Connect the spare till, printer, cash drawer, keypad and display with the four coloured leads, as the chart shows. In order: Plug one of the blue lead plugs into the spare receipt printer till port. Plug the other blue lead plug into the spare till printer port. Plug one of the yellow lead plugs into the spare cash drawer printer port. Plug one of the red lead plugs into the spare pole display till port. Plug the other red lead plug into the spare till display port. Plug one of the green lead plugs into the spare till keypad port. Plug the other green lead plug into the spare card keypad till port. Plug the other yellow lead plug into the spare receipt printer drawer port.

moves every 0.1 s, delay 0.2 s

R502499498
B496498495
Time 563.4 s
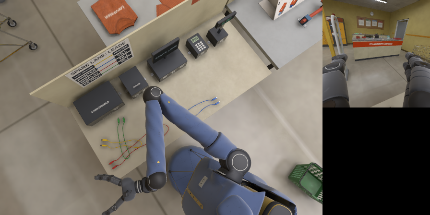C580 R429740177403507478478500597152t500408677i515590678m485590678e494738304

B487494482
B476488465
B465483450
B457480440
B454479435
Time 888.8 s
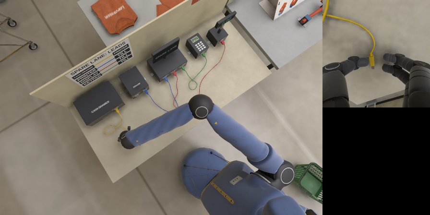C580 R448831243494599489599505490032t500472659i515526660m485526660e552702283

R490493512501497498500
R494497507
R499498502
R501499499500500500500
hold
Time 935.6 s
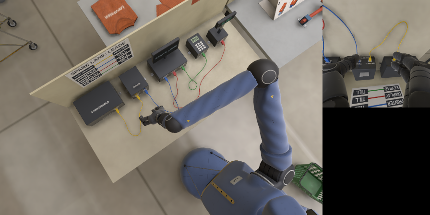C580 R486787287463589525422485439089t500443676i515555678m485555678e608672312

done
